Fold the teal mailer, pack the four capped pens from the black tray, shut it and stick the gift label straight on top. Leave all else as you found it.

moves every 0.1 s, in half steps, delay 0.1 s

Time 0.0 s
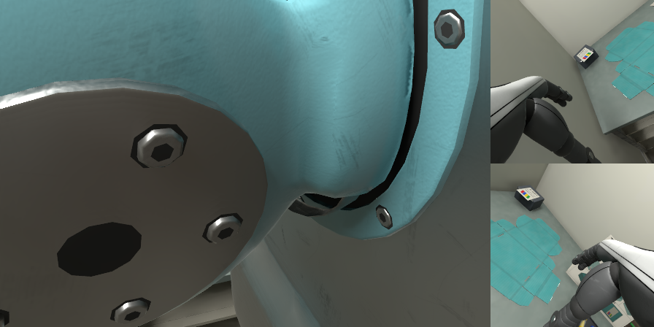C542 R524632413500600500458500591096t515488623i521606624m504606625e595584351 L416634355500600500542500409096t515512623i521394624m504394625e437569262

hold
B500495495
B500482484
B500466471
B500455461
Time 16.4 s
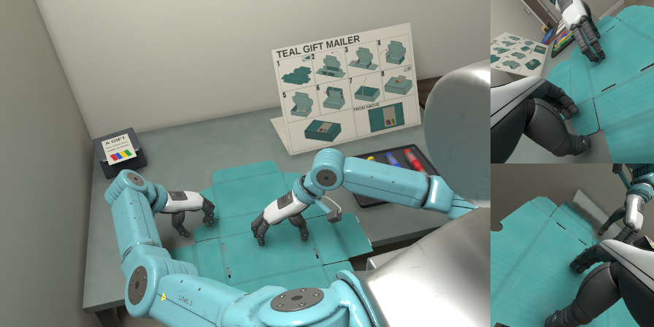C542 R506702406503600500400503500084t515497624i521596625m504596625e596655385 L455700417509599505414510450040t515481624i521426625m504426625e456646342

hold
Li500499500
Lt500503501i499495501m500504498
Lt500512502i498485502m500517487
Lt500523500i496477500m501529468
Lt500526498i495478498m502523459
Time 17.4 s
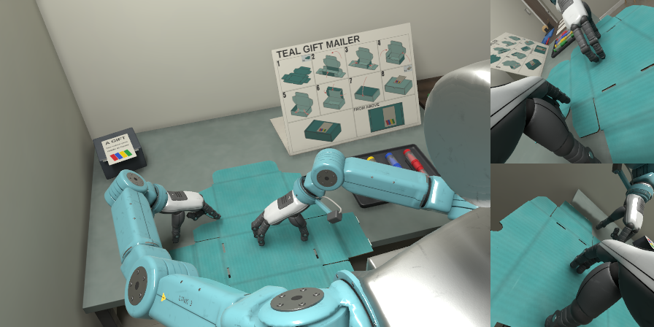C542 R506702406503600500400503500084t515497624i521596625m504596625e596655385 L455700417509599505414510450071t515512623i515396624m506456578e456646342

Lt500498501i500503501
L500504500t500492501i500509501
L500508500t500488501i500512501
Lt500487501i500512497
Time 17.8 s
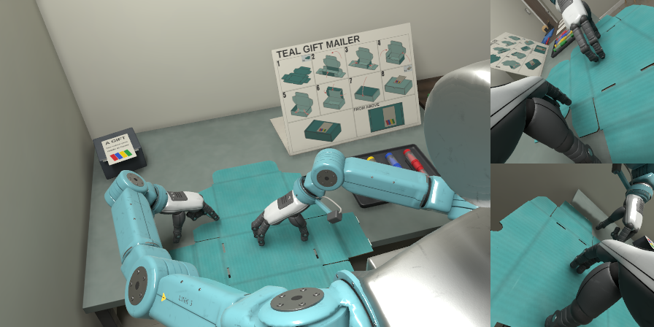C542 R506702406503600500400503500084t515497624i521596625m504596625e596655385 L455701417509599505414510450060t515506624i515405626m506456574e456647342

Li500511490
Li501512483
Lt500499497i501510486
Lt500495493i500503493
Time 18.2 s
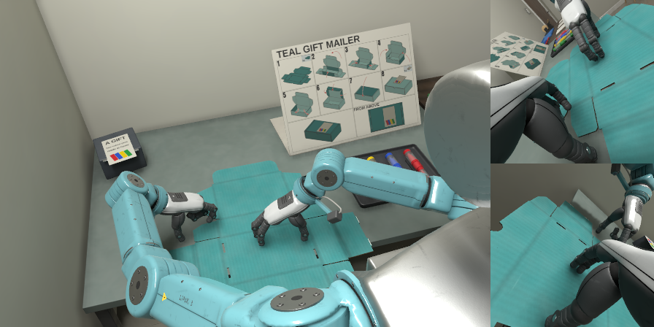C542 R506702406503600500400503500084t515497624i521596625m504596625e596655385 L455701417509599505414510450042t515496625i516422610m506456574e456647342

Lt500490485i500503498
Lt501490484
Lt501491488
R500502500 Lt500496502i501508498m500500499
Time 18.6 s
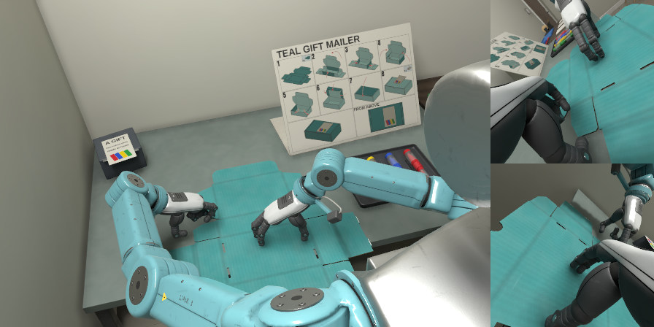C542 R506702406503600500400503500084t515497624i521596625m504596625e596655385 L455701417509599505414510450028t516484608i516425608m506456574e456647342

R500508500 Lt500500499i500501500m500501500
R500514500 Lt500499498
R502518500 Lm500500501
R502522500
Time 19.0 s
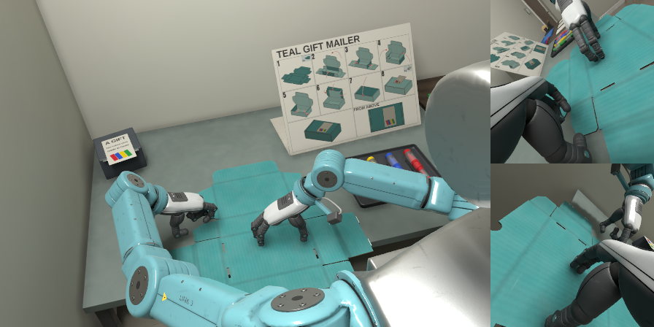C542 R506702407502600500400502500083t515497624i521596625m504595624e596656385 L455701417509599505414510450025t516481607i516426608m506457574e456647342

R504528499m500502501
R504532499m500503502
R504534499m500504502
R506536499i500502500m500505502
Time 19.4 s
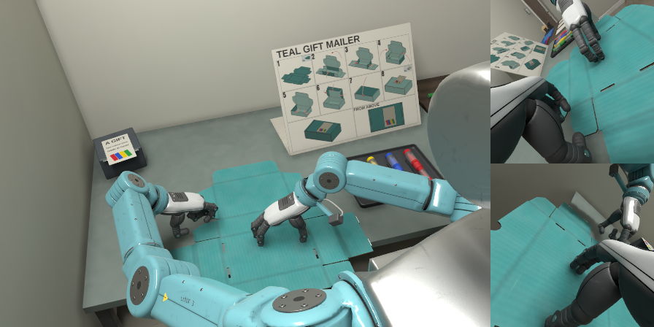C542 R505703407499600501400499500083t515496624i521594626m504593624e597656384 L456701417509599505414510450025t516481607i516426608m506456575e457647342

Rm500506502
Ri500504500m500507502
Rt500502501m500508502
Ri500504499
Ri500500499m500510502 L498504502
R508540499i500499500 L501516504
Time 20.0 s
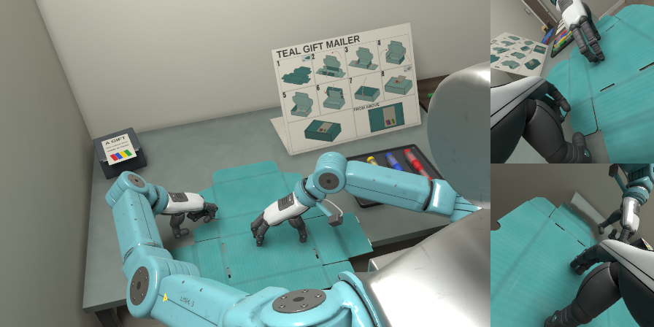C542 R505703407499600501400499500084t515496624i521598625m504592625e597656384 L455701417509599505414510450025t516481607i516426608m506456575e457647342

Rt500503500m500511502 L503532504
Rm499512502 L503532504
Rm499513502 L501524504
Rm499514502 L503514504
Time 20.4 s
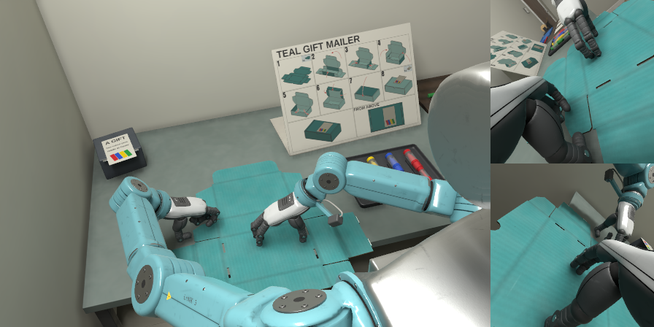C542 R505703407499600501400499500084t515496624i521597625m504593625e597656384 L456706417509599505414510450025t516481607i516426608m506456575e459648344

Rt500504501m499515502 L505508503
L507504505
Rt500504501m499516501 L507502505
Rm499517501 L507502505
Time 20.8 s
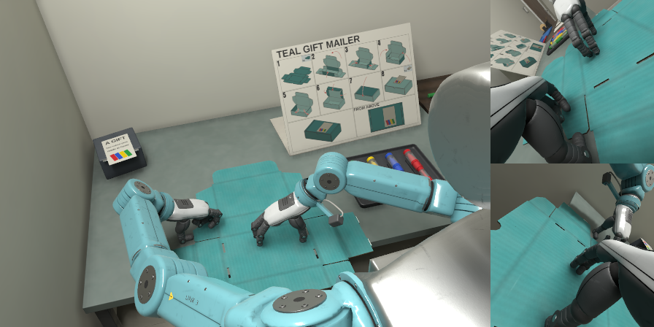C542 R505703406499600502400499500084t515496624i521597626m504593625e597656384 L458707417508600505414510450026t516482607i516426608m506456575e459648343

Lt501498499
Rt500504501m499518501 L505498505
Rm499519501 L503494506t502497499
L505488505t503497498
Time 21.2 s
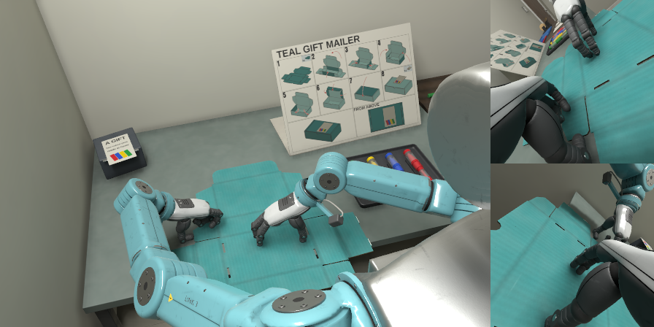C542 R505703406499600502400499500083t515497625i521597626m504593625e597656384 L458706417508600505414510450027t515483607i516426608m506456575e458648343

Rm499520501 L507482505t503496498
Rt500504500m499520500 L511478506t503496498
Rm499521500 L515478508t504496498
L520478509t504496498
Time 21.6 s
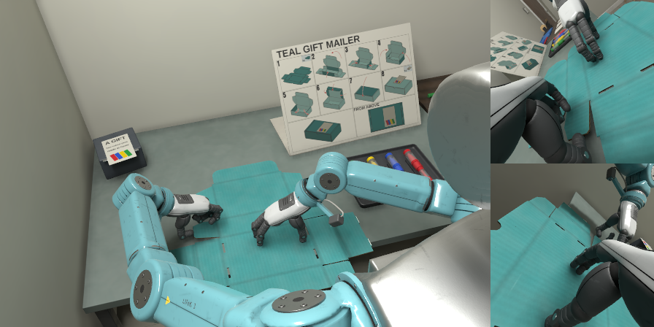C542 R506702407499600502400499500083t515497625i521597626m504594625e597657384 L459702417508600505414510450026t516482607i516426608m506456575e457648341

Rm499521499 L524478509t504496498
Rm499522499 L526482508
L528488508t502497499
Rm499519499 L528492508
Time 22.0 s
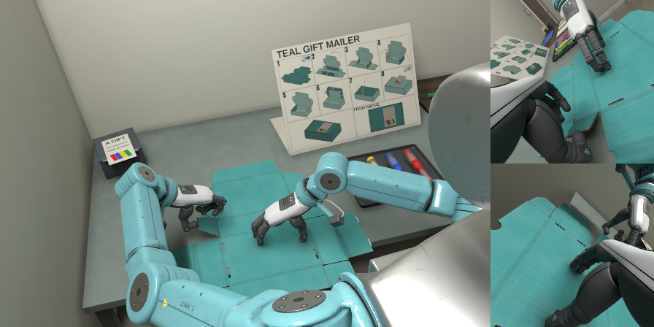C542 R506703407499600502400499500085t515497624i521597626m504597625e597657384 L462695418508600506414510450023t518479605i516426608m506456575e456648340

L525494506t501500500
Rm499515499 L505494503
L484492498t501501501
Rt500507501i500497501m500496501 L463504498500500498500t499502501
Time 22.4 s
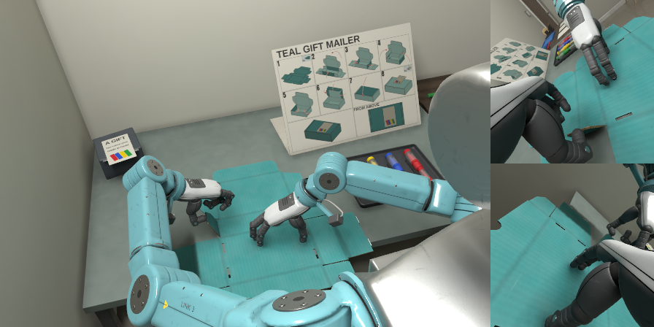C542 R505703406499600501400499500093t515497624i521596625m504612625e596656384 L465693418508600505414510450022t519478605i516426608m506456575e456648340

Rt500513501i500493501m501486501 L455526495t498502501
Rt501519501i500489501m501485501 L461544496
Rt501521501i500488501m500488501 L471548498
R508540501t501519501i500490501m500491501 L484534500
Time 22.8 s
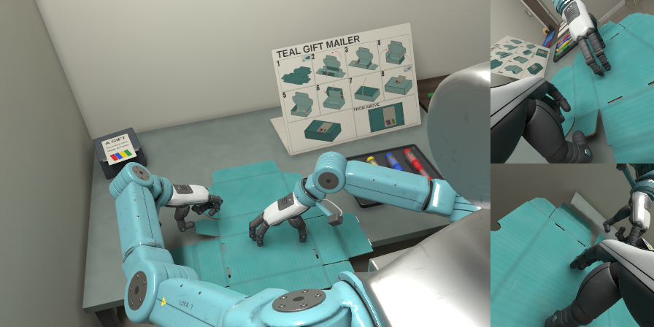C542 R505703406499600500400499500086t515499624i520594626m504604625e596656384 L458698417509599505414511450024t517480606i516426608m506456575e457647342

Rt501512501i500493501 L494516501
Rt501506501i500496501
Rt501502501i501498501m500495501
Rt501500501i501499500m500496501
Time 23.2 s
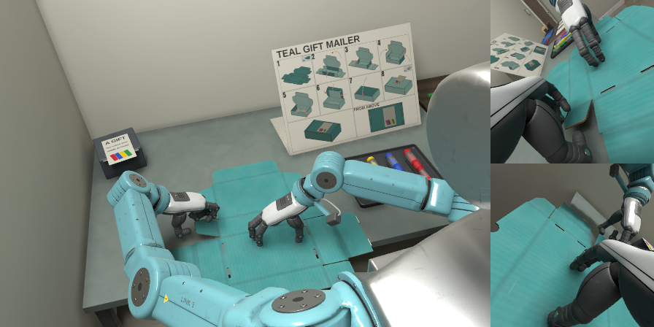C542 R504702406500600500400500500080t515503625i520593626m504601625e595656384 L456701417509599505414510450024t517480606i516426608m506456575e457647342

Rt501499500i501501499m500497500
hold
Rm500498501 L497504505
Rt500498500
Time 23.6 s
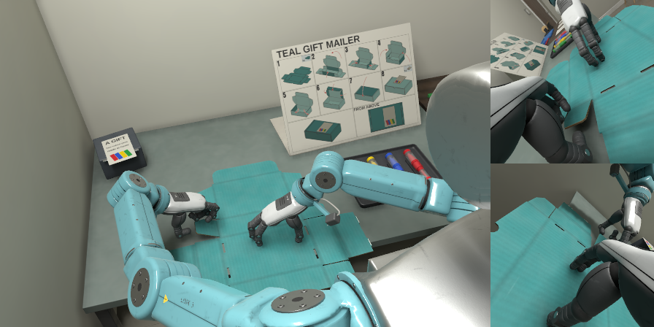C542 R504702406500600501400500500080t515502625i521593625m504601624e595655384 L456701417509599505414510450024t517480606i516426608m506456575e457647342

Ri500502501m500498501 L499504504
Rt500497500
L499502504
hold
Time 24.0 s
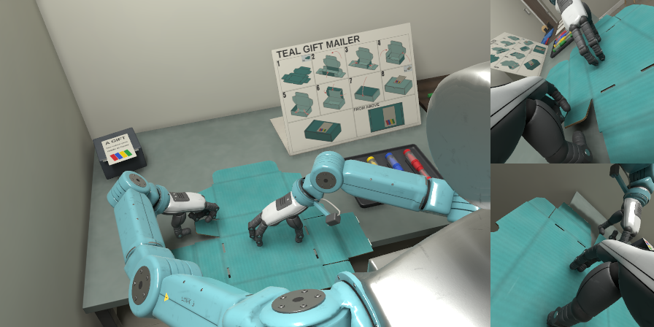C542 R504702406500600501400500500080t515503625i520593626m504601625e595656384 L456701417509599505414510450024t517480606i516426608m506456575e457647343

Rt501498500i501501500 L501506506
Rt501499500 L508512513
Ri501500500 L515516520
L523516517t499500500
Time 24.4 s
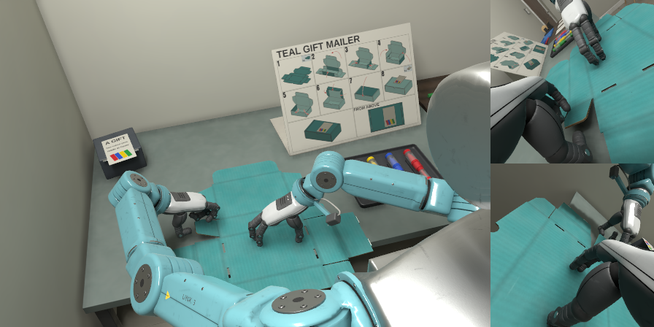C542 R504702406500600500400500500079t515503625i521593626m504601625e595656384 L457703419509599505414510450024t517480606i516426608m506456575e459646345

L522512511
Ri500501500 L513508506
Rt500498500 L511498504
L521484507
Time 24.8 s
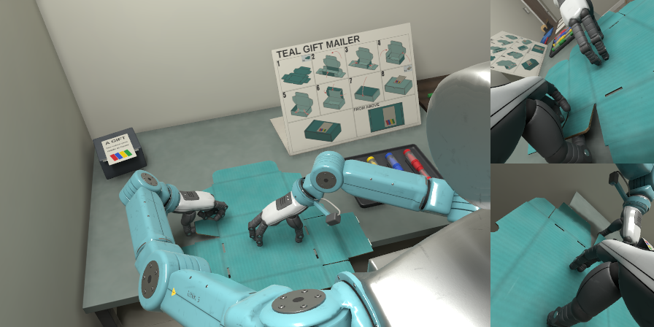C542 R504702406500600500400500500080t515503625i521593626m504601625e595656384 L461704420509599505414510450024t516480606i516426608m506456575e460648345

L532472509
L540472510
L544478511
L548488513e502506498
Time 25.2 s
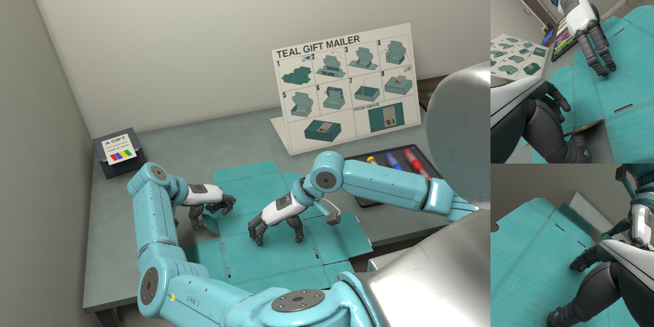C542 R504702406500600500400500500079t515503625i520593626m504601625e595656384 L469699422509600505414510450025t516481606i516426608m506456575e460650343

L548498513
L547512513
L544522511t501500501
L534526509
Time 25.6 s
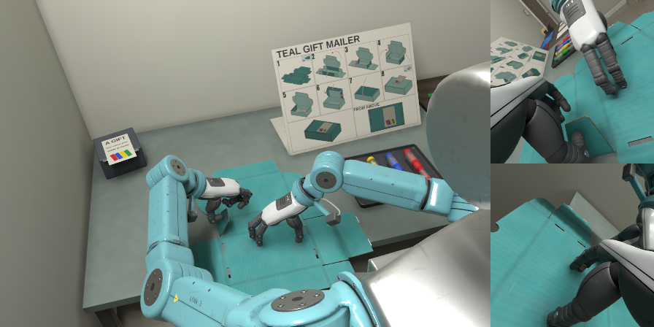C542 R504702406500600500400500500079t515503625i520593626m504601625e595656384 L479699424509599505414510450025t516481606i516426608m506456575e462652343

L521528507
L515528506
Rt501499500 L509520505
L500506502t500500499
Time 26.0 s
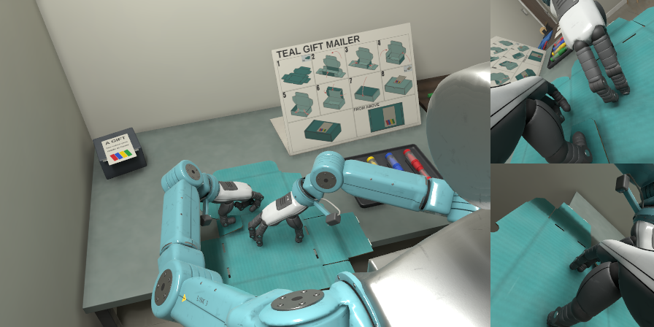C542 R504702406500600500400500500079t515503625i520593626m504601625e595656384 L484704425509599505414510450025t517481607i516426608m506456575e465654344

L488490500
L475474498
L465466497
L459470494
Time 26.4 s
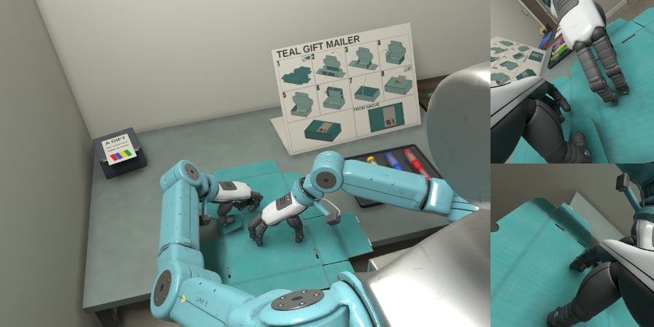C542 R504702406500600500400500500079t515503625i520593626m504601625e595656384 L481700424509599505414510450025t517481606i516426608m506456575e462652343

L455476495
Rt500498500 L448486494
L450488488502498498500
L458480474503490493500
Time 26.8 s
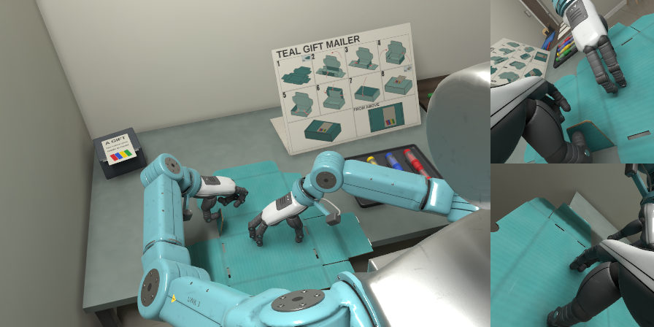C542 R504702406500600500400500500079t515503625i520593626m504601625e595656384 L471695422509599505414511450025t517481606i516426608m506456575e458650342

L466468463506480489500
Rt501499500 L469462456508476489500
L474466463506480489500
Ri501500500 L487482482503488493500
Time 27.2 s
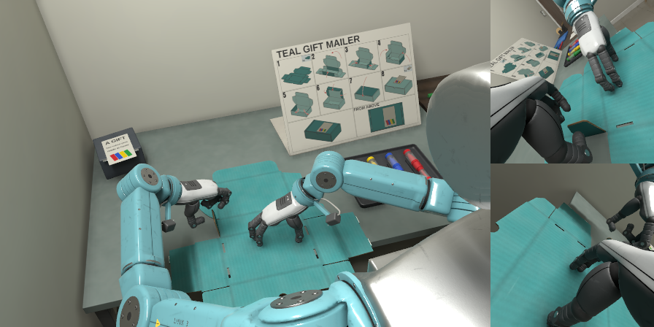C542 R504702406500600500400500500079t515503625i520593626m504601625e595656384 L464688414514598512422519440025t517481606i516426608m506456575e451652327

L495498497
hold
Ri500501500
Rt500498500
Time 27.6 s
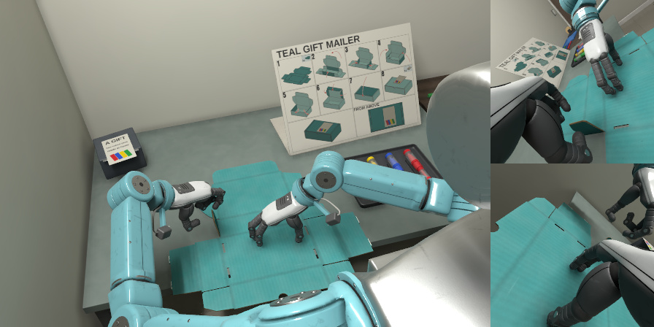C542 R504702406500600500400500500080t515503625i521593626m504601625e595656384 L464686412516598514425521437025t517481606i516426608m506456575e451653325

Lt500501503i500497504m500500502
Lt501506511i500489513m499498517
Lt500517516i502478516m498479539
Lt499526513i503477511m498456544
Lt499524506i505483503m499447531
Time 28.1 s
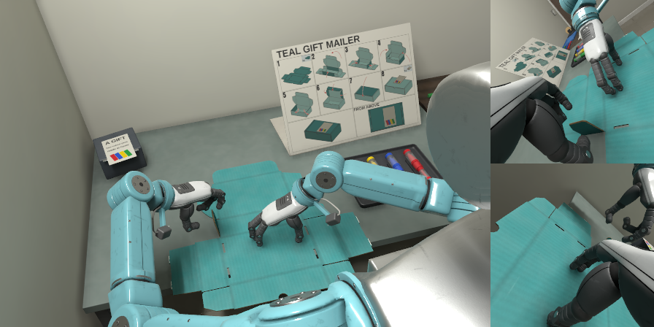C542 R504702406500600500400500500079t515503625i520593626m504601625e595656384 L464686412516598514425521437051t517493620i517407624m505446606e451653325

Lt499514500m500464512
Lt499506499i502497499m500478500
Lm500489499
hold
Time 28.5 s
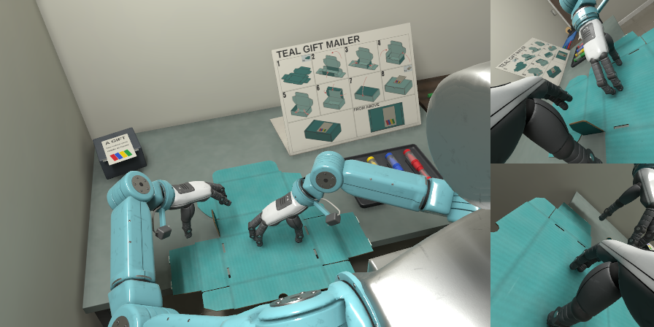C542 R504702406500600500400500500079t515503625i520593626m504601625e595656384 L464686412516598514425521437096t516512623i521395624m504398626e451653325

hold
L511502464503488495500t500498501i500504502m500501500
L525502423507474491500t500493502i500512502m500507500
L533502400509470491500t500488501i500515501m500512499
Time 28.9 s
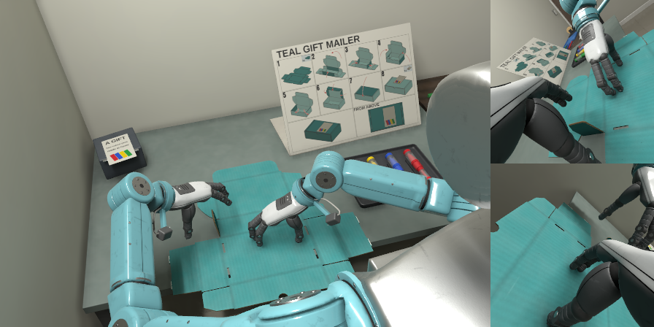C542 R504702406500600500400500500080t515503625i521593626m504601625e595656384 L465686408517597516429523433096t515512623i521397625m504395626e449655313

L536504403509470491500t500487501i500511500m500511500
L537512409511470490500t500490500i500509499m500512500
L535518412513468490500i500511500m500512500
L533524412513468490500t500496499i500511500m500512500
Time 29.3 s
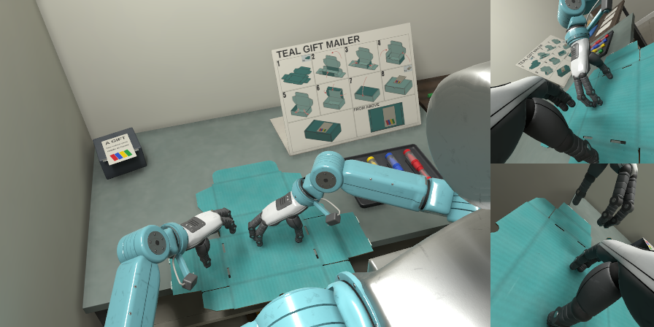C542 R504702406500600500400500500079t515503625i520593626m504601625e595656384 L473687388518594528448533421070t515497625i521414625m504410625e449655283

L534530416513468492500t500491499i500512500m500512500
L533536422513468492500t500490500i500511500m500512500
L532542430513470492500t500490500i500505500m500511500
L525550454509476495500t500489500i500504500m500505500
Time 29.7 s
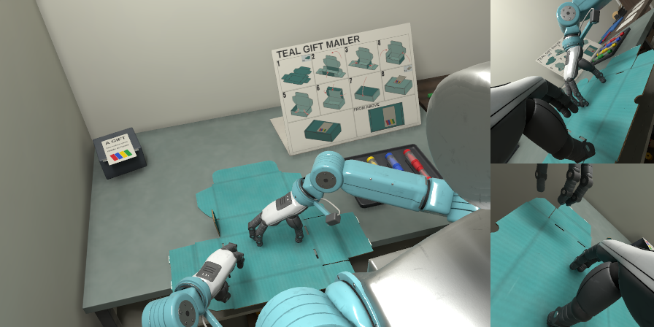C542 R504702406500600500400500500079t515503625i520593626m504601625e595656384 L480692371515590542470545416046t515488624i521428626m504426625e466657258

L521556479506484497500t500489500m500503500e564518468
L518558497504490499500t500497499i500505499m500503499e543522491
Rt501499500 L513550506504492499500t501488497i500510497m500506498e529522504
R514544500 L506532515502494500500t500499500i501500500m499500500e522522511
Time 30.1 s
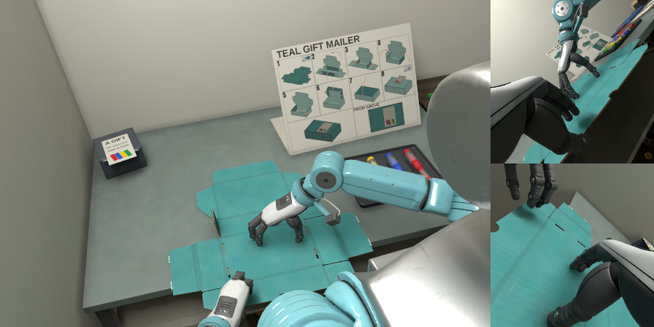C542 R504702406500600500400500500079t514503625i520593626m504601625e595656384 L485703366511587548480550415031t515478624i521433625m504431625e477661254

L501516520500496498500t500492499i500502500m500501500e521522515
L496508527498496498500t499503501i500494502m500497501e521526521
L495504531498496500500
L495504523498496500500m500496502
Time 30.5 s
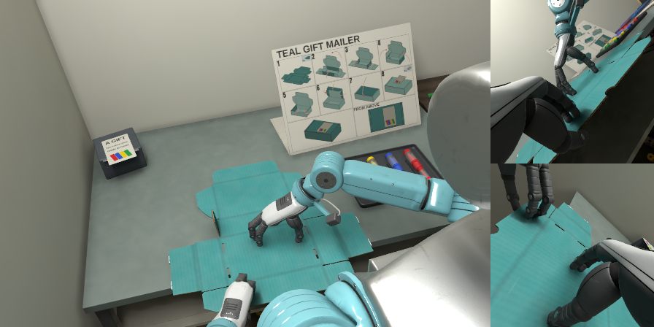C542 R505702406500600501400500500079t514503625i520593626m504601625e595655384 L485706370510586549484550415027t515475624i521433625m504434624e481666258

Li500499500m500496503
L497506507m500496503
Lt500497500m500496502
Rt501498500 Lt500496500
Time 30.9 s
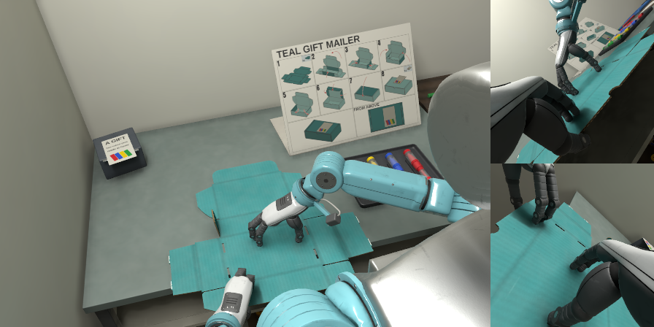C542 R505702406500600501400500500079t514503625i520593626m504601625e595655384 L485705372509586550485550415033t515479624i521431626m504431625e482667258

L497494507t500498500i500498500m500494502
L499474506494502501500
L500458512490502502500t499499500m500499500
L497452519484500502500m500502499
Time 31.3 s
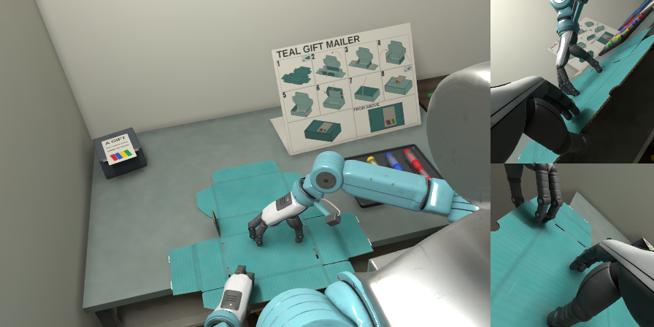C542 R504702406500600501400500500079t514503625i520593626m504601625e595656384 L485702372509588547484548414037t515480625i521429626m504426627e484668260

L494454529482500503500t499496500
L492460538478500503500t499494499m500502499
L491468546478500503500t500492499
L489476550479500505500
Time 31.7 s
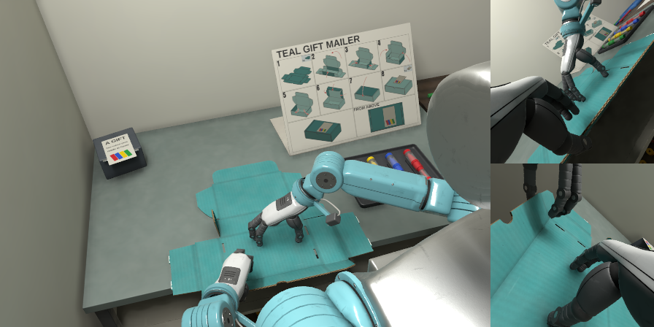C542 R504702406500600501400500500079t514503625i520593626m504601625e595655384 L484694378507593535483536408038t515482625i521429626m504428626e481674272

L490488554481498505500t499491498
L492498556482494503500t499490498
L494508555484492502500t499490498
L496518555486492502500t499490498e509516571
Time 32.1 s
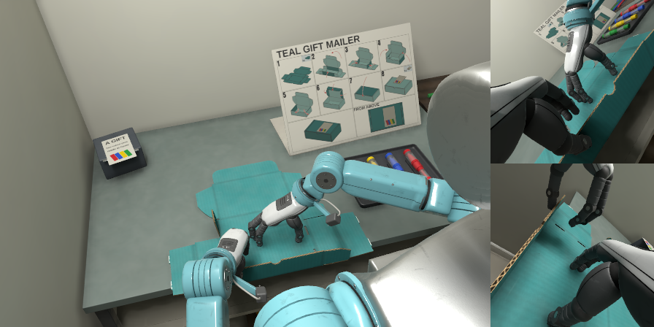C542 R504702406500600501400500500079t514503625i520593626m504601625e595655384 L482692387504597522485523404037t515480625i521429626m504429625e477677289

L499524545492492501500t500490498e516514550
L500528528496492501500t501490498
L500526512
Lt502490499
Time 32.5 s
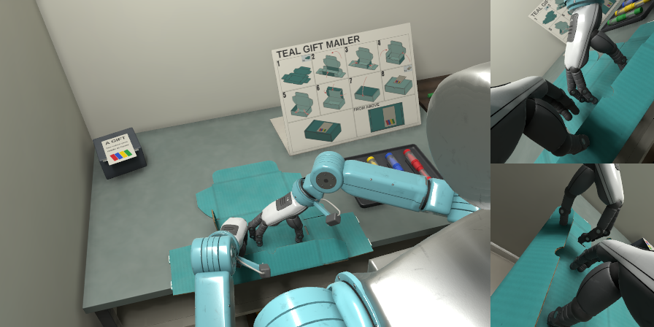C542 R505702406500600501400500500079t514503625i520593626m503601625e595656384 L482695394502599517491517402035t513479624i521429626m504429625e479679296

R512544502t501499500i501500500 L498512502500502498500t503490499
Rm501497501 L497500492500504498500
L497492482498506498500t504491499
L496486474498506498500
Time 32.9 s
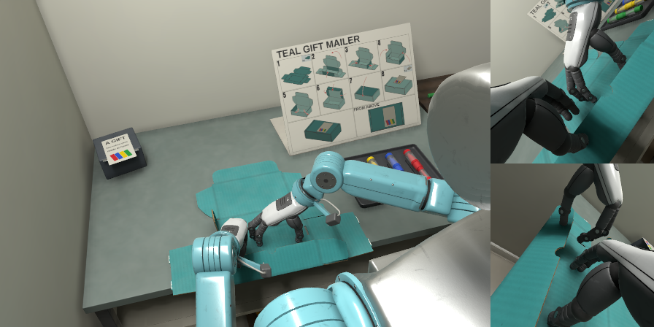C542 R504702406500600501400500500080t515502625i520593626m504601625e595656384 L482695392502599516490516402031t514475624i521429626m504429625e478678295

Rt501498500 L493488471498506500500t502496500
Ri500501500m500498501 L491494467496506501500t501498500
L489502465496506501500t499500500
Rt500497500i500502500 L485508466496508501500t498502500
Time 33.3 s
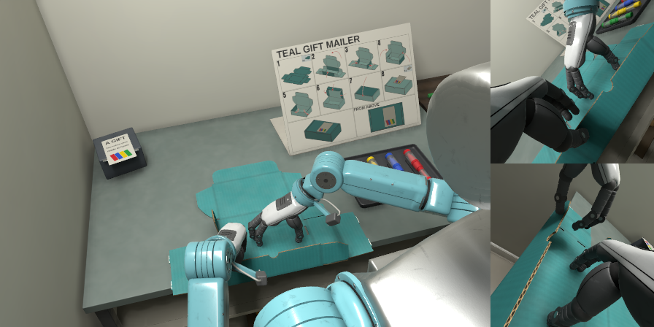C542 R504702406500600501400500500080t515502625i521593626m504601625e595656384 L481692385502599514486514402027t518471624i521429626m504429625e474676289

L486508476496506501500t498503500
L492506489t498503500
Rt501500500i501500500 Lt499503501
Rt501503500i501499500m500497500 Lt499503501
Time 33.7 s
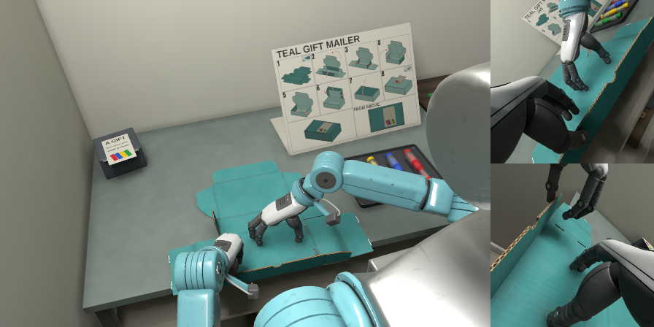C542 R504702406500600501400500500079t515502625i520593626m504601625e595656384 L479693380502599512483512402031t516475624i521429626m504429625e473675285

Ri500498500
hold
Rt501501500i500499500m500497501 Lt500501500
Rt501499500i501501500m500498501 L492504501500502498500
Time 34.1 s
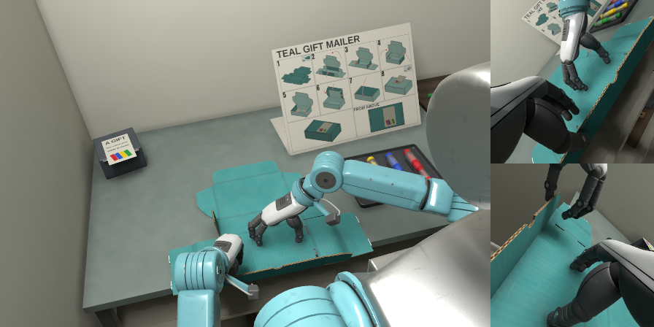C542 R504702406500600501400500500080t515502625i520593626m504601625e595656384 L479693380502599512483512402033t515477625i521429626m504429625e473675285

Rt501498500 L468508489500510498500
L444512478498516500500
Rt500497500i500502500 L451508485500520500500
Rm500499501 L472504500500520500500
